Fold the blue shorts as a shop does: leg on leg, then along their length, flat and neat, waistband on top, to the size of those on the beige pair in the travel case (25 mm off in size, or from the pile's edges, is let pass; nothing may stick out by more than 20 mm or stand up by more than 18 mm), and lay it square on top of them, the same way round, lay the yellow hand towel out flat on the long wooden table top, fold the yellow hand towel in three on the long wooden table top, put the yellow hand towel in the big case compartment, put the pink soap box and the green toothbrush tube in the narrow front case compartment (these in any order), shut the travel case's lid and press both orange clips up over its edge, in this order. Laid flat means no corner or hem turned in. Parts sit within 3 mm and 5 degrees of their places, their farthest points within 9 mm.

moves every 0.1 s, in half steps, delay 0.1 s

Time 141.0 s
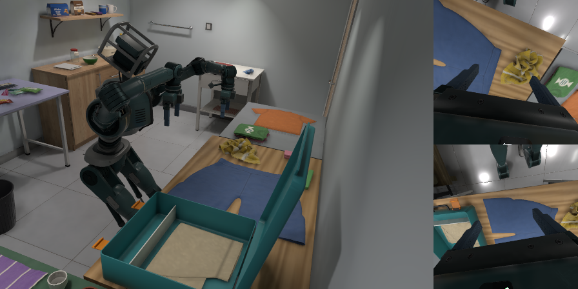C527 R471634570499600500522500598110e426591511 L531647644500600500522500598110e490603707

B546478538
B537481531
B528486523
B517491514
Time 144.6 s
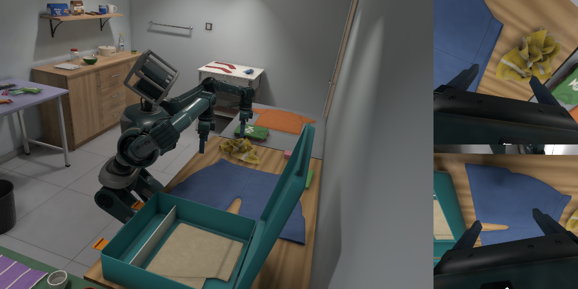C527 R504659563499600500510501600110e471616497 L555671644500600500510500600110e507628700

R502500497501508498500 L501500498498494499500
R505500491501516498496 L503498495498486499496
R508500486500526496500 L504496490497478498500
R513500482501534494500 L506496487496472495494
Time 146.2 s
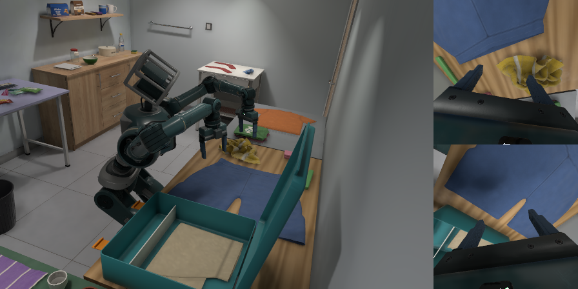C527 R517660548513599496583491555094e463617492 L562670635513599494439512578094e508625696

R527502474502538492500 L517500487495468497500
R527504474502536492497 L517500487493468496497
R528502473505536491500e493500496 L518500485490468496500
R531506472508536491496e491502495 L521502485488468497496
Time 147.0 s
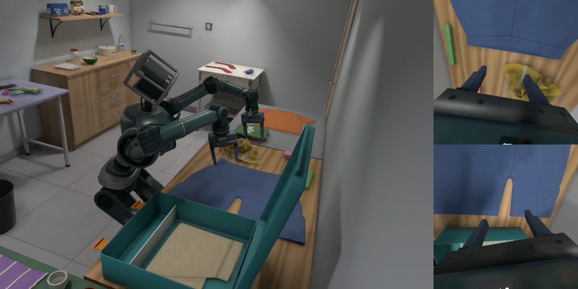C527 R530662536523597495597477503079e461618490 L571671628521597489411523539079e510624691

R541518467507536488500 L529512480488466497500
R540518468508532491500 L528510482489470495500
R525512478506520494500 L518506490492482498500
L507502497
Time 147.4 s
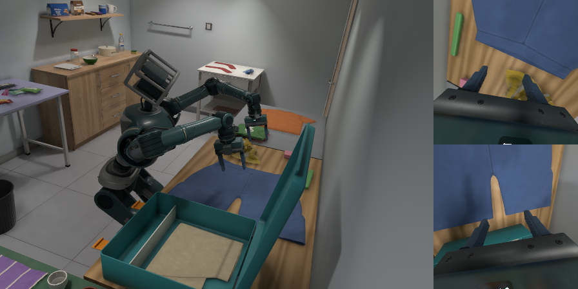C527 R538666529528596494593471479076e462621488 L576673624526596486405528516076e512625687

hold
L498500499500500500500
L500500500
R504500498500502500496 L503500499500498500496
R520508486503516495500 L511504493497486498500
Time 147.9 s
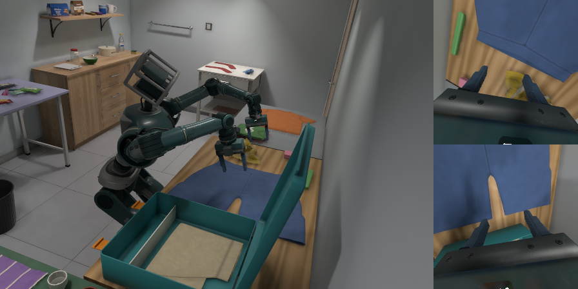C527 R538666529529595494593470477076e462622488 L577673624526596486405528514076e512625687

R536518472507528493493e506502501 L523510486490474496494
R544524466508534491500 L530514481488468497500
R547524465509536489497 L532516482488466497497
R547524465507536488500e519522495 L530516481488466497500
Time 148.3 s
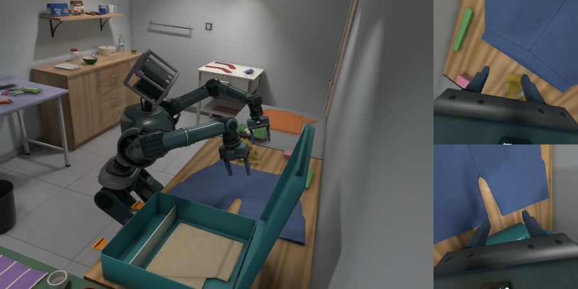C527 R544669524532594492586468461069e463622488 L581675622530594485405530498069e513626685

R548524464507536488497e521524496 L530516481488468497496
R548524464509536489500 L531514484488468497500
R549524466509536489496 L531514484486466496497e506500475
R548524468510536487500 L528514484486468496500
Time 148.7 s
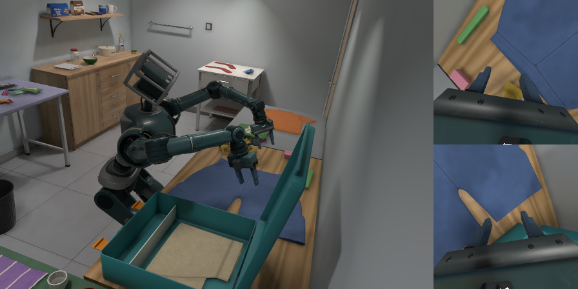C527 R554674517537592488570464438063e468626488 L587678618535592485409530473062e515628680

R547522470511534486500 L527514483486470496500
R547522470514532485500 L528516484484474495500
R548524471515530483495 L527518483483476494495
R551524470515530483500 L527520483480478495500
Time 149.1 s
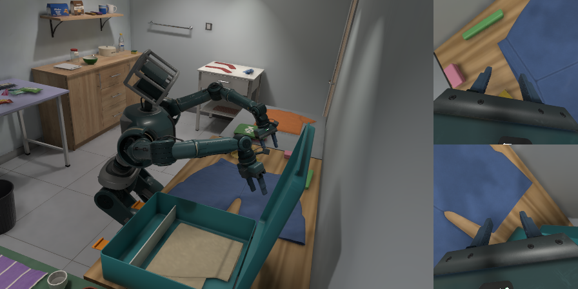C527 R564679510542590486549465420059e472628489 L593681615541590484418529450059e517628676

R551524470516530482500 L527520483480478495500
R551524470516530482500e519528500 L528522484482478496500
R549526469516530482495e520534498 L527522483483478494495
R551526470516530482500e521528504 L527522483481478493500
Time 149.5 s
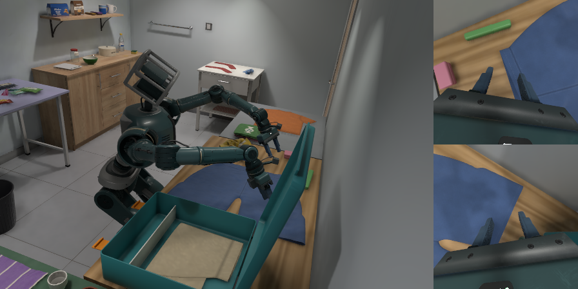C527 R574684504550585486526469408054e476633489 L599685611547585479429523434054e518632674

R552526469516530482500e523520509 L525524485480478495500
R552526469516530482500 L526526488482478496500
R552528469516530482495 L527528486483478494495
R553530471516530482500 L525528485481478493500
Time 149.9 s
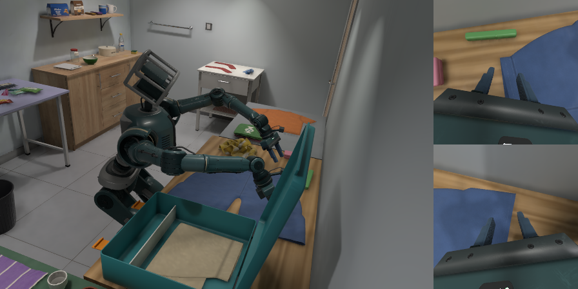C527 R585690497557580483501479402049e481638491 L604690608554580476441516421049e520635672

R553530471516528482500 L525528485480478495500
R554530470514530481500 L526528488482478496500
R552528469515530483496 L524528487483478494496
R543524475513524487500 L521524489484482495500
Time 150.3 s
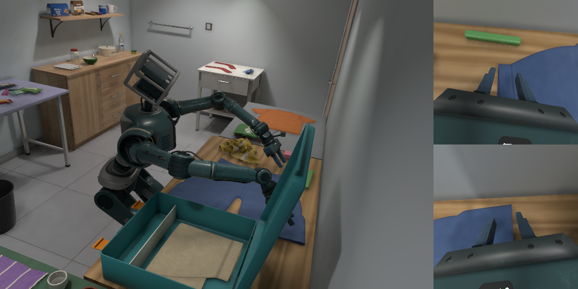C527 R596696491564574479478491403044e488644495 L610696605562575475455507411044e521639668

R532516482509516489500 L514518492488486497500
R517508492504508493500 L509508496
L503502499
hold
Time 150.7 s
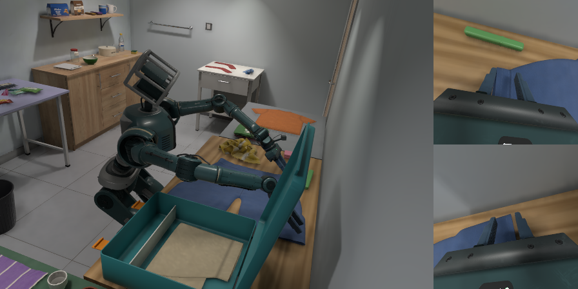C527 R603700487566571476465500406040e493648499 L613700604566571475465500406040e522642664

hold
R506506501 L504506498
R512512503 L509512494
R519520507 L513520487
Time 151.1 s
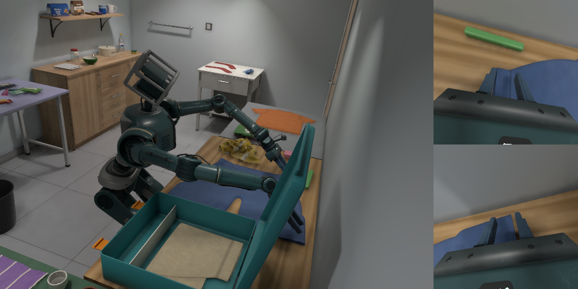C527 R604700487566571475465500406040e493649499 L614700604566571475465500406040e522642664

R521526508 L516524486
R521530508 L512530488
R517532506 L510532492
R512532503 L508532495
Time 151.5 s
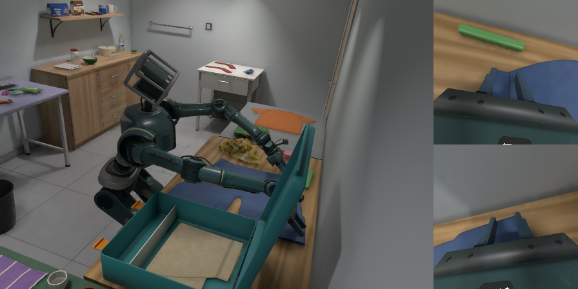C527 R608705488566571476465500406040e498653504 L616705601566571475465500406040e523648660

R509532501 L507534497
R506528501 L504528498
R504522500 L503522499
R503510499
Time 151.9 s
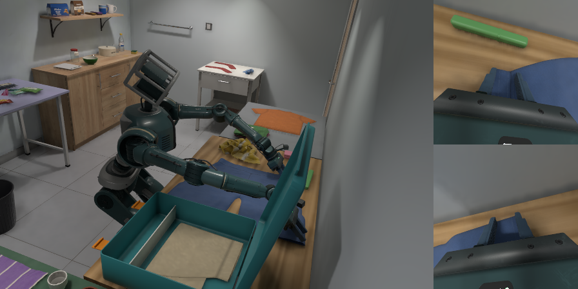C527 R610712489566571476465500406040e500658507 L618712600566571475465500406040e524653657

R500504500
hold
hold
L500504500
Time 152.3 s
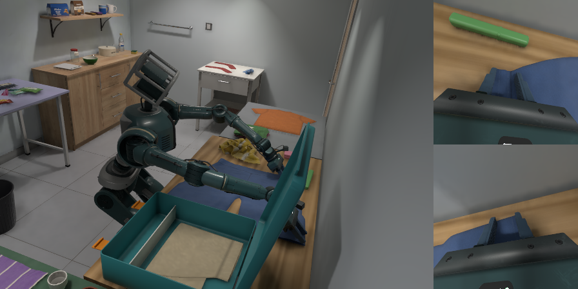C527 R610713489566571476465500406040e500659508 L618713600566571475465500406040e524653657

R500504500
R500506500 L500506500
R500510500 L500508500
R500508500
R502508501
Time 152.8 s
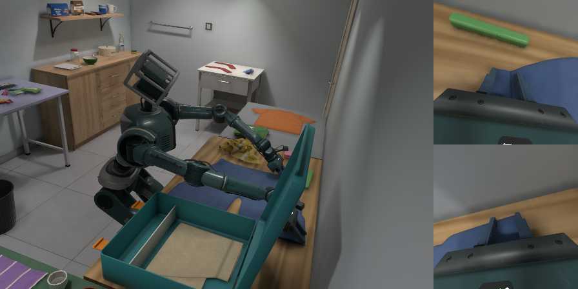C527 R610714489566571476465500406040e500659508 L618713600566571475465500406039e524653657

R502508501 L500508500
R502508501
R500510500 L500510500
hold
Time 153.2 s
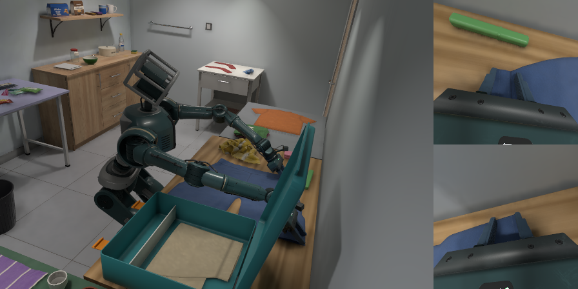C527 R610715489567570475465500406040e501660508 L618713600567570475465500406040e524654657

R500512500
hold
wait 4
R502510501502500501495 L500510500501500503495
L499510497
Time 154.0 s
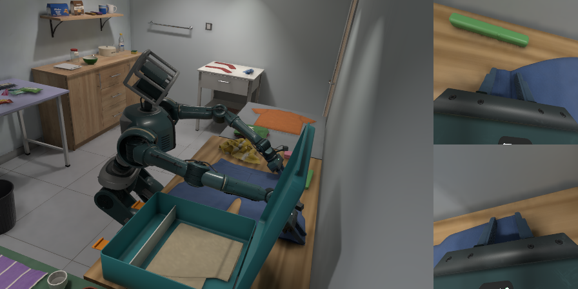C527 R610715489567570475465500406040e501660508 L618713600567570475465500406039e524654657

R502512504502500501495 L498512496501500503492
R503512507 L497510493
R502512508501500503495 L499510495500500500495
R502512508 L497510493
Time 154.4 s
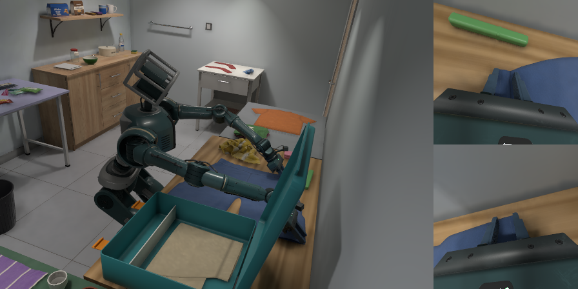C527 R610715489567570475465500406031e501660508 L618713600567570475465500406030e524654657

R500512507502500501495 L496512495501500503495
R501512505 L497512493
R501512505502500501496 L497510493501500503495
R503512507 L497510493
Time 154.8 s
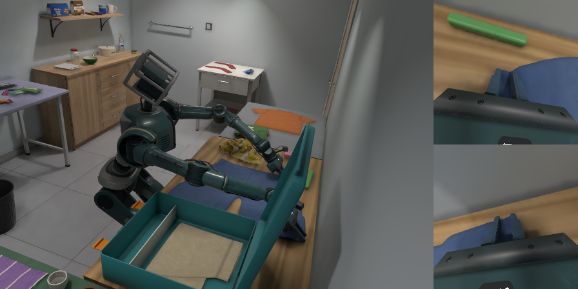C527 R611715490567570475465500406021e501660509 L617713599567570475465500406021e524653656

R502512508501500503494 L499512495501500503495
L497512493
R501512505501500503496 L497512493499500502495
R503512507 L497510493
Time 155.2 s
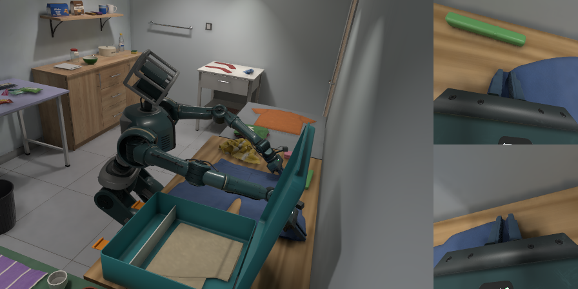C527 R611715491567570474465499407013e502660509 L617713598567570476465500406014e524653655

R502512508502498501497 L498512496501500503497
L497512493
R500512504
R501512505501500503500 L499512495
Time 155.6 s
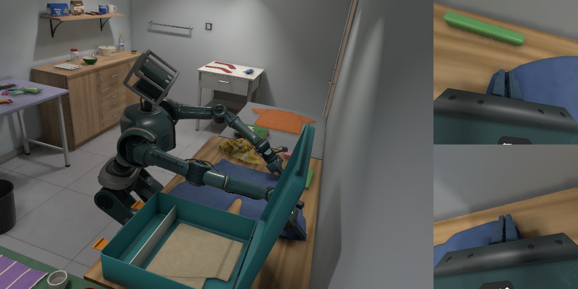C527 R611715492567570475465500406003e502660510 L617713597567570475465500406006e524653655

R501514505 L499512495
R501512505
hold
hold
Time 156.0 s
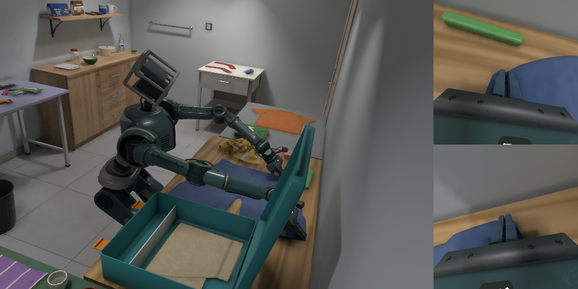C527 R612715493567570475465500406003e502660510 L616713596567570475465500406006e524653655

R501514503 L498510499
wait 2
R499504502 L499504497
R498492503502500504500 L498496499
R495474504 L497484501
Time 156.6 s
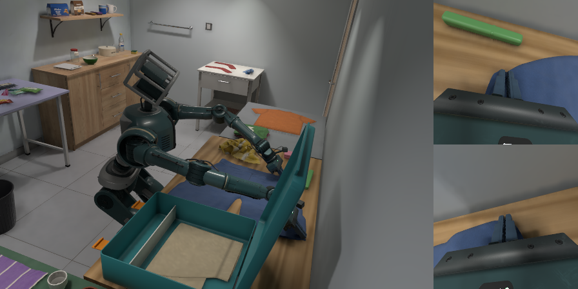C527 R611715493567570475465500406003e502660510 L616713596567570475465500406006e523653655

R492458505 L495472501
R486452503 L492468502499500502495
R484454504 L491470504
R481454505 L490474505
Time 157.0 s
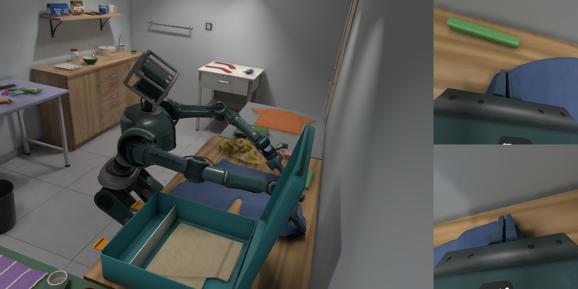C527 R609707494566571475465500406003e500654507 L615708597566571475465500406003e523649656

R477456507 L487474506
R474458508 L484476507
R474460508 L484476507
R474462508 L484478507
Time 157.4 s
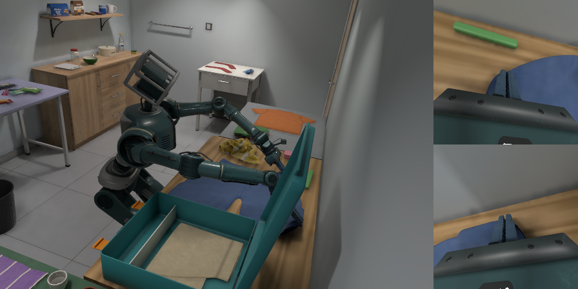C527 R605697495566571475465500406003e495647502 L612702598566571475465499406003e523644660

R473464509 L484480507
R470464510 L482480506
R468464511 L480482506
R466466510 L480480509e495484523
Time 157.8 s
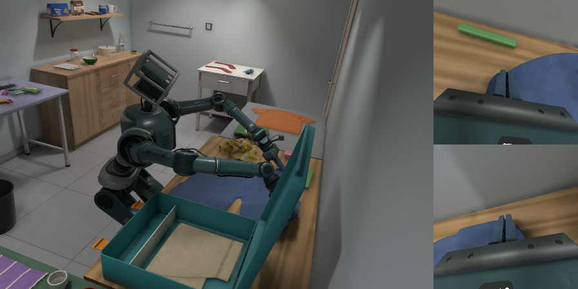C527 R599690497566571475465500406003e490642498 L608698599566571475465499406003e521639663

R466468510 L479482508e496488526
R465468511 L479482508e495486523
R465470511 L479484508
R469476512 L481486507
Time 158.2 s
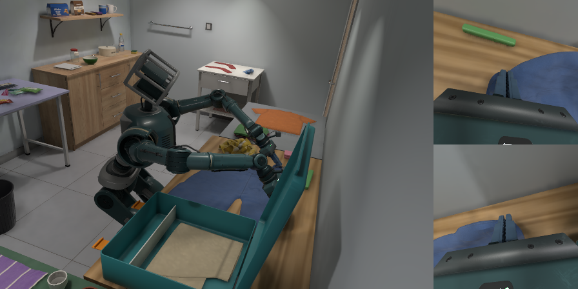C527 R592684499566571475465500406003e484638494 L605694600566571475465500406003e520636668

R478484510 L485492505502500501500
R488492504
hold
L500498500
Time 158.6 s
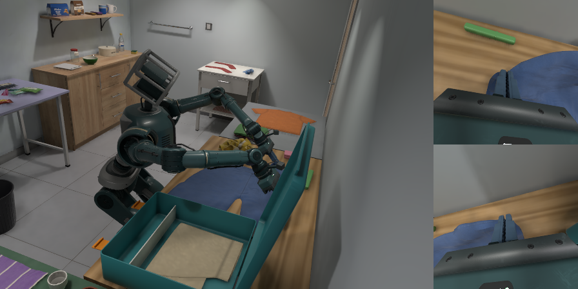C527 R587680501566571475465500406003e480636491 L602692602566572476465500406003e519633670

hold
R500500500
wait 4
R497478498e496486502 L506500501
R493456496 L511498502
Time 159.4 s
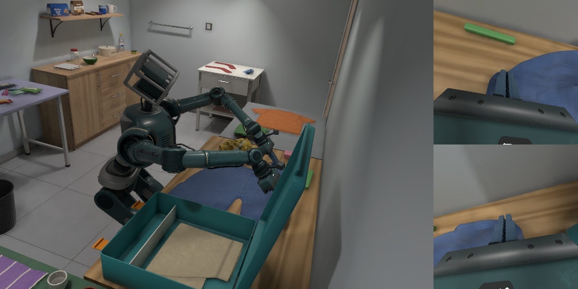C527 R587680501566571475465500406003e480636491 L602692601566572476465500406003e519633670

R492444498500498500500 L513496501
R493450496 L512496500
R497468498
R498488499 L503500499
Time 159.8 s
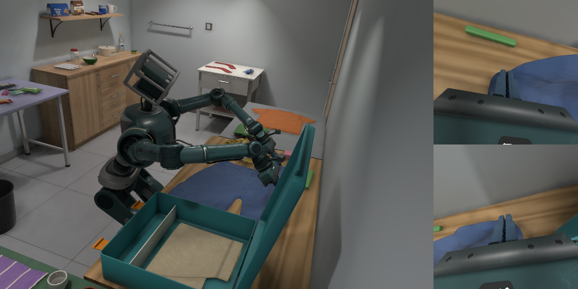C527 R586670500566571476466500406003e478632491 L604692602565572476465500406003e520634670

hold
hold
hold
hold
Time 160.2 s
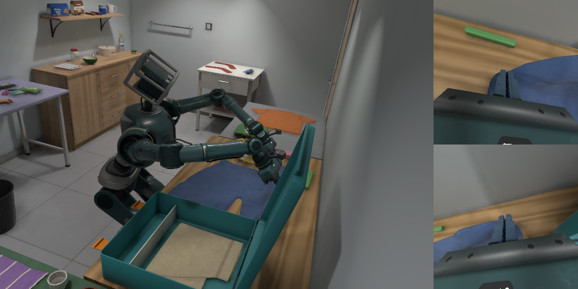C527 R586669500566571476466500406003e478632492 L604692602565572475465500406003e520634669

hold
hold
B495501500
B485504500
